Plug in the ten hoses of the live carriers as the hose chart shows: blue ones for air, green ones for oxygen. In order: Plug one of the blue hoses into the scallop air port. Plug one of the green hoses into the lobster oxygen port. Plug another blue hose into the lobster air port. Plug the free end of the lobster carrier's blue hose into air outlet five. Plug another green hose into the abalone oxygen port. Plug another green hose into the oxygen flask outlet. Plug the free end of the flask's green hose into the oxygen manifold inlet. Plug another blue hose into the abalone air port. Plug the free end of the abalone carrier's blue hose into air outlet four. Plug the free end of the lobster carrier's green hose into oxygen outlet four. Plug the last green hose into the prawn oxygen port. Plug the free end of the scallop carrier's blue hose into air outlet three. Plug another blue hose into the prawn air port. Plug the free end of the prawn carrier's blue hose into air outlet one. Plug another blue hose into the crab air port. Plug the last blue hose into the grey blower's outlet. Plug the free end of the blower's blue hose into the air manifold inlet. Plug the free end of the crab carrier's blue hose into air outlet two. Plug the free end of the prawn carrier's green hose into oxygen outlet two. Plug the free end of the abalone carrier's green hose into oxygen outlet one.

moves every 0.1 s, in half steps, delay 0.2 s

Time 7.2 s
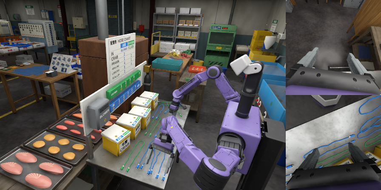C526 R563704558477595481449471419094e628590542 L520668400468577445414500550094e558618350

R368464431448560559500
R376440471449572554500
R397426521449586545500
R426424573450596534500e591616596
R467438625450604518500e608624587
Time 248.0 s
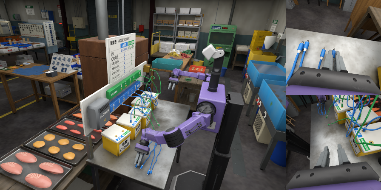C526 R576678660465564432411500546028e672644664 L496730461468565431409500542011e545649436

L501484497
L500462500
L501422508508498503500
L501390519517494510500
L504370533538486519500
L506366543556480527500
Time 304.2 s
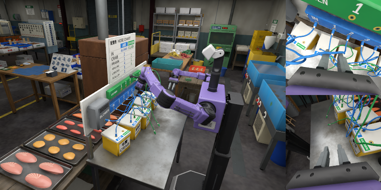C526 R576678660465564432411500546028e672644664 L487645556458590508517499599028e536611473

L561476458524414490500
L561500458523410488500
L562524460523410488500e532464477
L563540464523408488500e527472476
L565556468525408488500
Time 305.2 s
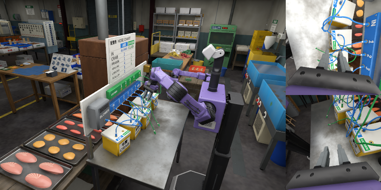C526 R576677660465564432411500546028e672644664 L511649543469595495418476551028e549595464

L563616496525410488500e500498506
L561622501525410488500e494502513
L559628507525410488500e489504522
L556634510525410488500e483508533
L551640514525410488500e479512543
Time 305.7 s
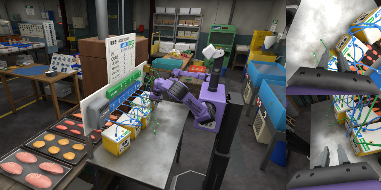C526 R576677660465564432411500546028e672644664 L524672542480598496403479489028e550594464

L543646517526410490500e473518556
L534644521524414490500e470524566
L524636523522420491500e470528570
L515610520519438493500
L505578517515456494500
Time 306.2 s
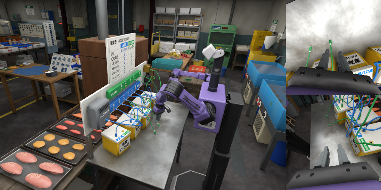C526 R576677660465564432411500546028e672644664 L533700545488599502427492432028e545596473

L500544511509476496500
hold
hold
hold
hold
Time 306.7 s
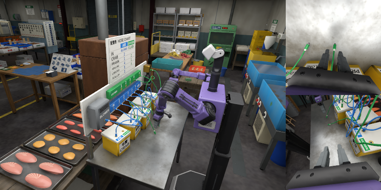C526 R576677660465564432411500546028e672644664 L534713547490599507446500416028e542600482

hold
hold
L501500502
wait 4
L506512493
L510528487501500502500
L512552482503504507500e494508522
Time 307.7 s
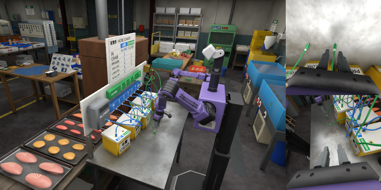C526 R576678660465564432411500546028e672644664 L534713548490599507446500416028e542600483

L510566483506506510500e491516532
L499566492506508509500
L486554503505506507500
L477538513
L474526515
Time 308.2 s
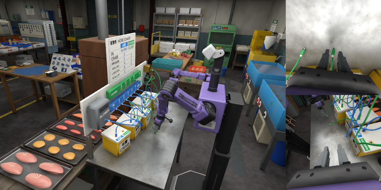C526 R576677660465564432411500546028e672644664 L535722545486599509444500417028e540602487

L481514512
hold
hold
hold
L500500500500500500472
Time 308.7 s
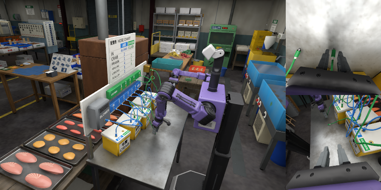C526 R576678660465564432411500546028e672644664 L531727547485598511442500418028e538606490

hold
hold
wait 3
L499482498500502500500
L502462495496508501500
L511428489486526508500e524456475
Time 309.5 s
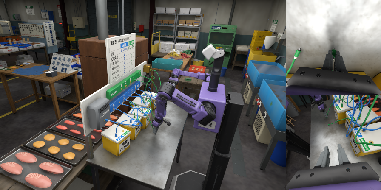C526 R576677660465564432411500546028e672644664 L531727547485598511442500418011e538607490

L522404485476546514500e538440476
L523382482464566519500e548432474
L519370482459576521500e556430473
L507364486457580522500e555436471
L496362491455582522500e553444470
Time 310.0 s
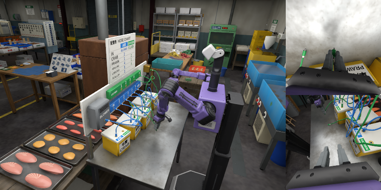C526 R576677660465564432411500546028e672644664 L533714545480598505428489432011e543598486

L484364498456582524500e547454472
L474366506456584524500e540464475
L463368515456582524500e532474478
L455370522456582524500e523482482
L445376531456582524500
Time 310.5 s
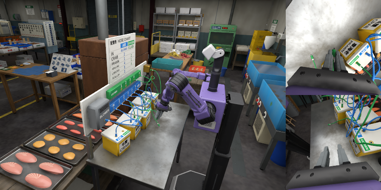C526 R576677660465564432411500546028e672644664 L533687544464593492408463486011e553587480

L440382537456582524500
L432388545456584524500
L427394553458582525500e486514497
L422402559458582525500e474522500
L421410566458582525500e467530503
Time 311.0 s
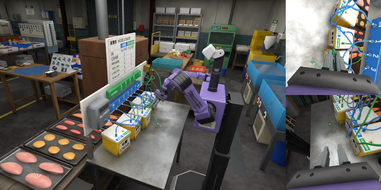C526 R576677660465564432411500546028e672644664 L522663550445583491425455548011e556585477

L416420570458582525500
L415430577458584523500
L412440581458584523500
L413452584460584523500
L413466584462580524500e451556522
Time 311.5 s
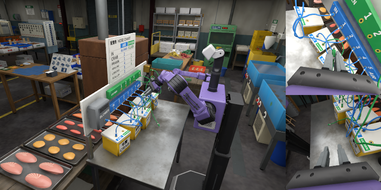C526 R576677660465564432411500546028e672644664 L506646563431572504471468590011e550590478

L415480579464576523500e452558521
L425492560471562520500e461552516
L438500538480546515500e473540507
L462502518488528509500e482526499
L481502506
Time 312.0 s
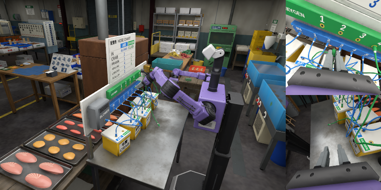C526 R576677660465564432411500546028e673644664 L490639579428566523525494597011e542600483

hold
hold
hold
hold
hold
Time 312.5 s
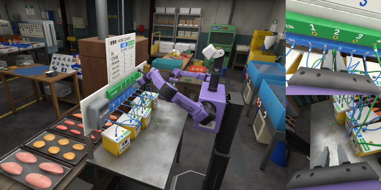C526 R576677660465564432411500546028e672644664 L485639581429564528537500593011e539604483

L485500506501500502500
L470500512501500504500
L452502519502500506500
L444502522503500507500
L450502520
L461502516
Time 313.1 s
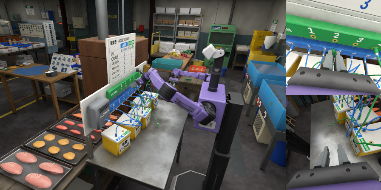C526 R576677660465564432411500546028e672644664 L480639583428563529537500593011e539604485

L474500510
L481502507
hold
L491504504502500499500
Le496508500
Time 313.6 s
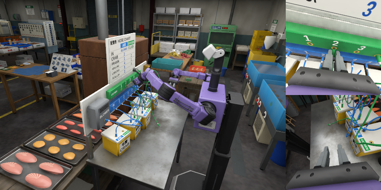C526 R576677660465564432411499546028e672644664 L474639585426561529537500593011e538606489

hold
hold
hold
hold
hold
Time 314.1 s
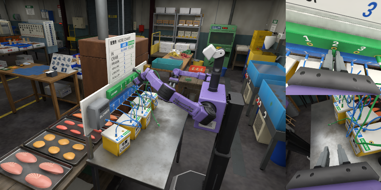C526 R577677660465564432411499546028e672644664 L473639586427561529537500593011e538607489

hold
L489504504
L483504507
L478506509
L474506510
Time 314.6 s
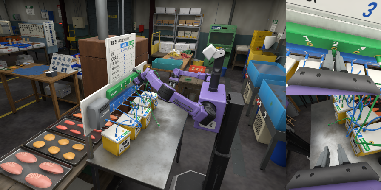C526 R577677660465564432411499546028e672644664 L473639586427561529537500593011e538607489

hold
L478506509
L494504502
L504502499
L506502498
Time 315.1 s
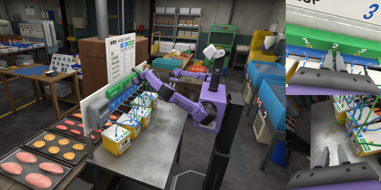C526 R577677659465564432411499546028e672644664 L472639586427562529537500593011e538608491

hold
hold
hold
R499500498
hold
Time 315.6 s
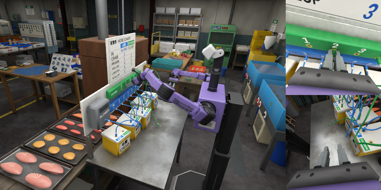C526 R576678660465564432411500546028e672644664 L472639586426561530537499593011e538607490

L505502496
hold
R504498499 L506500498
R504498499
L506502498499500498516
hold
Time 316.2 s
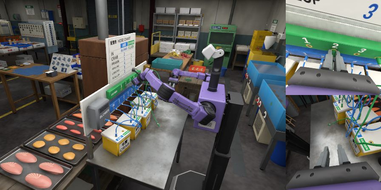C526 R576678660465564432411500546028e672644664 L472639586426561530537499593011e538607489

L504500499
hold
L506494498
L519484493
L542472481502492499500e512478482
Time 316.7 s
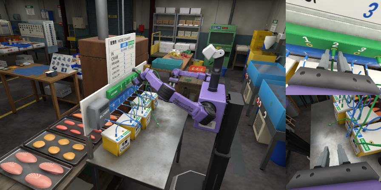C526 R576677660465564432411500546028e673644664 L472639586427561530537499593027e538607489

L565464468506476500500e521462483
L594470456512456497500e535446490
L621486447516440496500e551430503
L642510445519428493500e567422521
L650530444520422492500e578420538
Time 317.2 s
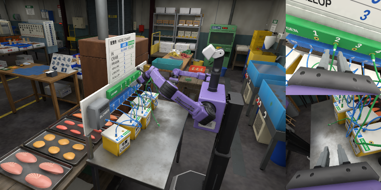C526 R576677660465564432411500546028e673644664 L483634581424561522524495597027e541602486

L651550448520418492500e588424559
L649568453520414492500e595432576
L623566462517426493500e572458572
L581546476511450496500e526492548
Le479522517
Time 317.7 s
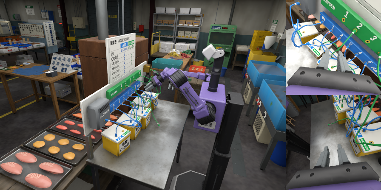C526 R576677660465564432411500546028e673644664 L512642571423564491473481594027e555587493

L510510494501490497500e451540502
L522526491505480496500e469530519
L558558490511454496500e512510551
L591594491517430495500e548496586
L607618498521416494500e554506603
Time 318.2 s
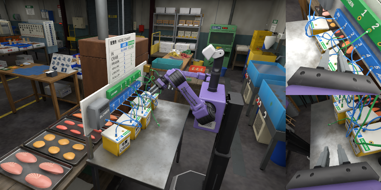C526 R576677660465564432411500546028e673644664 L520647568428566479454477586027e555589498

L600632507523412493500e543526608
L586644515525410492500e530548607
L566650525525412492500e501576599
L551656536525412492500e466608583
L536656548525416492500e435642565
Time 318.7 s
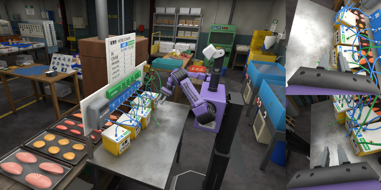C526 R576678660465564432411500546028e673644664 L539672569450573454415470544027e563592517

L520658556525416492500e429660550
L506652558523420493500e440666539
L493644557523424493500e457658528
L491618547519436494500e472636516
L492586533516450496500
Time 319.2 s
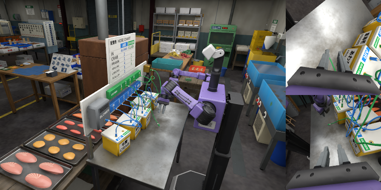C526 R576678660465564432411500546028e673644664 L545702579483583447405472486027e554618531

L495552519510468498500
hold
L496510501504494500500
hold
hold
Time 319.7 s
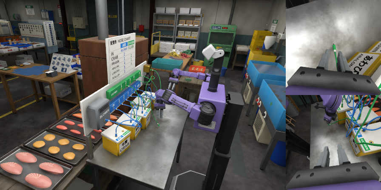C526 R576678660465564432411500546028e673644664 L544716585500587451413476458027e551637534

hold
L501500497
L504506488
L506514472
L506530455497498499500
L504544445497498497500
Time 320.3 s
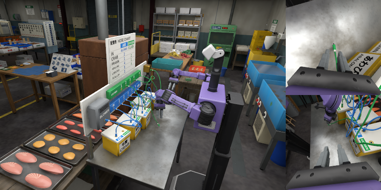C526 R576678660465564432411500546028e673644664 L544716584500588452413476457027e550636533

L497552456
L492554475497498497500
L487546494
L489536504
L491522506e501526504
